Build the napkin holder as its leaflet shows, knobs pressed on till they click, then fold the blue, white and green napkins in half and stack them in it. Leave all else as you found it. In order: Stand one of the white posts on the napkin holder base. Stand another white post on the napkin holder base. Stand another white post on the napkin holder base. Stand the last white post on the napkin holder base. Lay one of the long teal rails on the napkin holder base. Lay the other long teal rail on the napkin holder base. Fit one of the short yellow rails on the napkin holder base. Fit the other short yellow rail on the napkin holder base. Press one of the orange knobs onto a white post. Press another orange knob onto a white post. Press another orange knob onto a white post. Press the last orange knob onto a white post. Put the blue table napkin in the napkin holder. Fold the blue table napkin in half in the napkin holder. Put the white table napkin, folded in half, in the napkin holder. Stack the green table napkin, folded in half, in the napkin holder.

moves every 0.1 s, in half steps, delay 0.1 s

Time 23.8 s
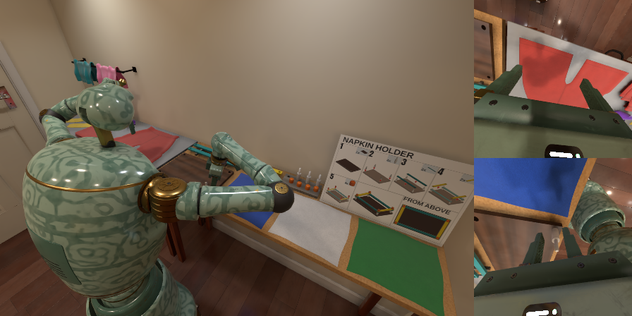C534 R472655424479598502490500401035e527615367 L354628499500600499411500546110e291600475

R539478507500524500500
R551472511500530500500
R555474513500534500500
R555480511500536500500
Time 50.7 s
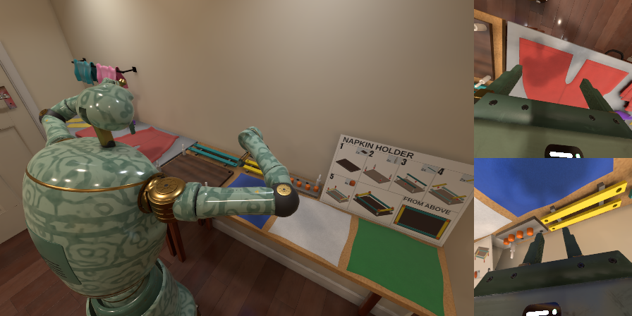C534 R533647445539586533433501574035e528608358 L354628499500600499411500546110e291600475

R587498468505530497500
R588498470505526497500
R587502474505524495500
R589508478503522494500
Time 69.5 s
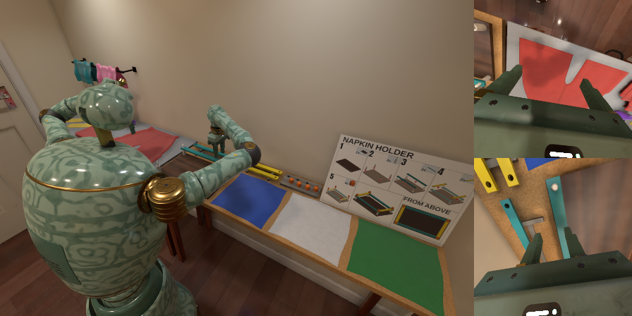C534 R475652478500600500447500415042e506608414 L354628499500600499411500546110e291600475

R526504553
R526514553
R524522549
R520530538
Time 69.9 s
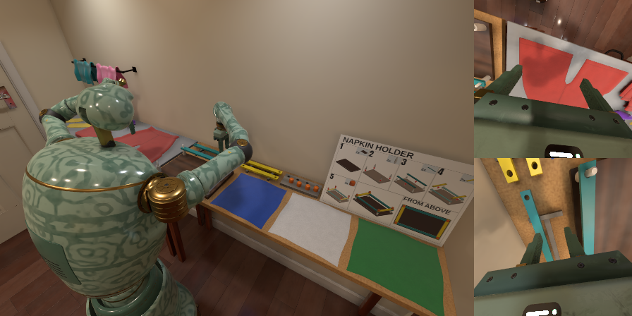C534 R481654490500600499448499415042e499609421 L354628499500600499411500546110e291600475

R514538523
R506548511
R503554505
R502546502
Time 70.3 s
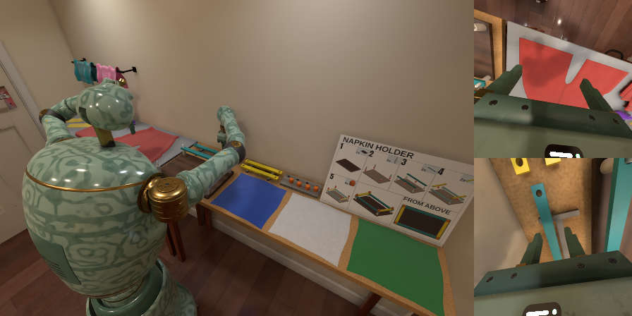C534 R484663496500600499447499415042e494614425 L354628499500600499411500546110e291600475

R500530500
R498514500
R500504498
hold
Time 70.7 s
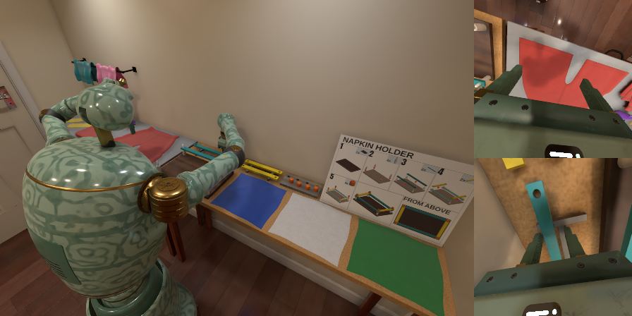C534 R484670496500600500448500415042e493618425 L354628499500600499411500546110e291600475

hold
R500498500500500500486
hold
hold
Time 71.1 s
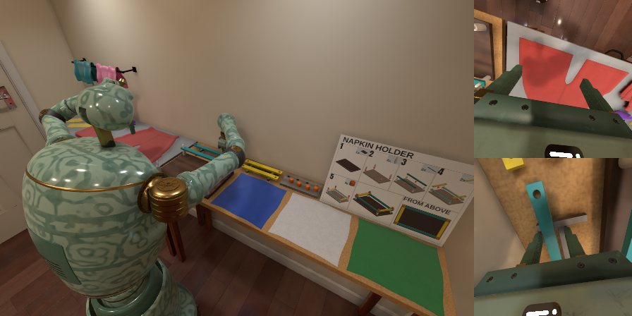C534 R484670496500600500447500415040e493619425 L354628499500600499411500546110e291600475

hold
R498500498500500500472
hold
hold
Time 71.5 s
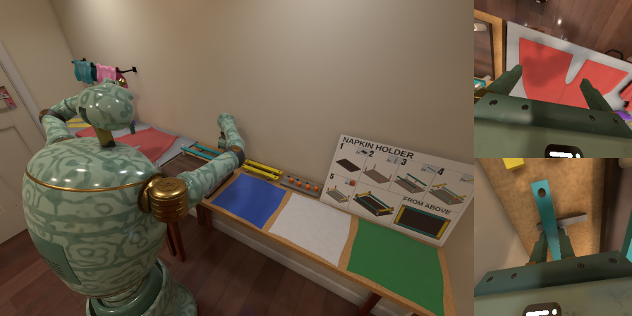C534 R484670496500600500447500415021e493619425 L354628499500600499411500546110e291600475

hold
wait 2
R500482498
R499462496
R494440489
